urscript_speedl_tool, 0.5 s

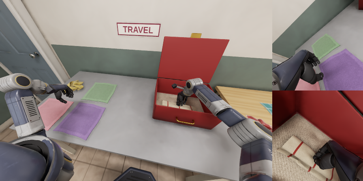R 339 574 459, -9 93 -34, 23 36 90, 0, tips 14 42 123, 22 48 125, 4 47 124, -12 47 122, -27 49 109. L -427 424 383, 0 100 0, -19 0 -98, 32, tips 15 -23 124, 20 -70 126, 4 -70 126, -12 -71 121, -27 -72 110. Base. Head 12 43. Camera 1406, 0 68 73, 100 0 0

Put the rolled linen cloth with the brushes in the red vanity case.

speedl(in_tool([-0.001, -0.024, 0.010, 0.05, -0.01, -0.01]), a=5) # right
rq_move(254) # right
set_thumb([0.000, 0.000, 0.000]) # right
set_index([0.000, 0.000, 0.000]) # right
set_middle([0.000, 0.000, 0.000]) # right
set_ring([0.000, 0.000, 0.000]) # right
set_little([0.000, 0.000, 0.000]) # right
speedl(in_tool([0.000, 0.000, 0.000, 0.00, 0.00, 0.00]), a=5) # left
rq_move(170) # left
set_thumb([0.000, 0.000, 0.000]) # left
set_index([0.000, 0.000, 0.000]) # left
set_middle([0.000, 0.000, 0.000]) # left
set_ring([0.000, 0.000, 0.000]) # left
set_little([0.000, 0.000, 0.000]) # left
set_base([0.000, 0.000, 0.000])
set_head([0.00, 0.00])
